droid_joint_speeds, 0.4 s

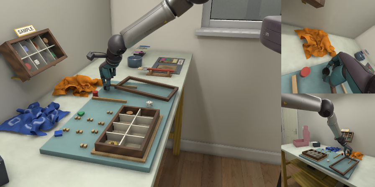R joints 54 96 47 46 72 -43 -92, 602 -455 863, 1 0 -100, 33 -94 0, 13, tips 15 27 124, 15 65 126, 7 44 70, -10 40 62, -21 39 56. Torso joints 891. Base. Camera 603 631 1309, -13 -90 -41, -99 14 -1

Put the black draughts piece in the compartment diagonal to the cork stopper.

[0.14, -0.39, -0.01, 0.88, -0.27, -0.24, 0.58, 1.00, 0.000, 0.000, 0.000, 0.000, 0.000, 0.000, 0.000, 0.000, -0.006, 0.000, 0.002, -0.006, -0.002, 0.003, -0.004, 0.002, 0.000, 0.000, 0.000]
